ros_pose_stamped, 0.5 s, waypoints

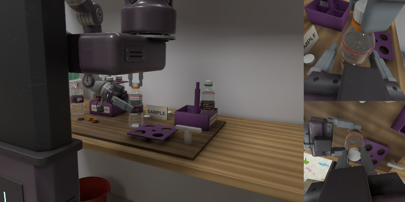R 370 33 193, -1 0 -100, 52 -85 -1, 29. L 369 38 96, 12 -90 -42, -99 -13 1, 80. Base. Camera -447 -482 315, 86 47 -20, 48 -88 0
right_pose: {position: {x: 0.3698, y: 0.0334, z: 0.1926}, orientation: {x: -0.963, y: -0.271, z: 0.003, w: 0.002}}
right_gripper: {position: 0.0292}
left_pose: {position: {x: 0.3688, y: 0.0379, z: 0.0958}, orientation: {x: 0.636, y: -0.555, z: 0.402, w: 0.355}}
left_gripper: {position: 0.0797}
base: {forward: 0.0000, left: 0.0000, turn_left: 0.000}

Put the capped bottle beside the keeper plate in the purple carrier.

right_pose: {position: {x: 0.3864, y: 0.0254, z: 0.2319}, orientation: {x: -0.973, y: -0.230, z: 0.002, w: 0.002}}
right_gripper: {position: 0.0205}
left_pose: {position: {x: 0.3616, y: 0.0941, z: 0.1123}, orientation: {x: 0.635, y: -0.556, z: 0.401, w: 0.356}}
base: {forward: 0.0000, left: -0.0002, turn_left: 0.000}
